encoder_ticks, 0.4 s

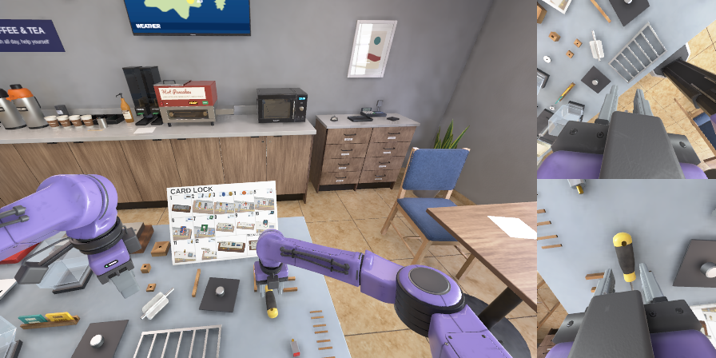R joints 80 9 81 71 -68 -92 -101, 528 14 58, 0 0 -100, -19 98 0, 46. L joints 142 77 59 126 -26 -124 44, 380 300 316, 0 0 -100, -72 -69 0, 30. Torso joints 841. Base. Head 2 32. Camera 140 4 719, 85 4 -53, 4 -100 0
2963,2154,2973,2857,1274,998,904,46,3664,2924,2715,3477,1747,638,2553,30,841,0,0,2048,2076,2410

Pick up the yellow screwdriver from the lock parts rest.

2933,2136,2963,2822,1239,1031,881,46,3664,2924,2715,3477,1747,638,2553,30,841,0,0,2048,2076,2410
